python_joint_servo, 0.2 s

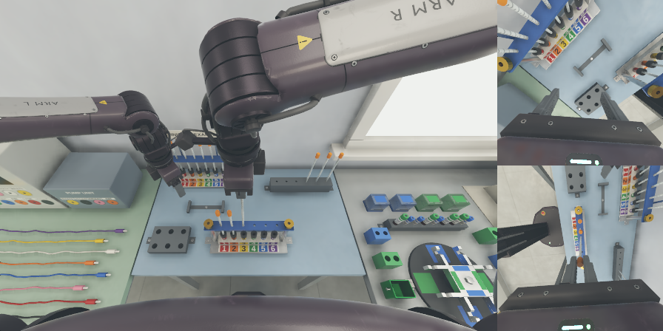R joints 130 12 -104 115 -68 32 105, 353 17 1213, 0 0 -100, 100 0 0, 12. L joints 110 44 -127 103 -64 9 -83, 476 240 1042, 0 0 -100, -75 -66 0, 80. Torso joints 880. Base. Head 0 52. Camera 131 2 1584, 61 0 -79, 0 -100 0
right.servo_j([2.264, 0.207, -1.820, 2.009, -1.182, 0.566, 1.829])
right.gripper.move(0.012)
left.servo_j([1.916, 0.774, -2.222, 1.796, -1.125, 0.149, -1.447])
left.gripper.move(0.080)
torso.move(0.880)
base.move(0.000, 0.000, 0.000)
head.move(0.000, 0.907)

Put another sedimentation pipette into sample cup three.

right.servo_j([2.221, 0.187, -1.868, 2.010, -1.140, 0.512, 1.838])
right.gripper.move(0.009)
left.servo_j([1.911, 0.772, -2.224, 1.791, -1.120, 0.147, -1.448])
torso.move(0.882)
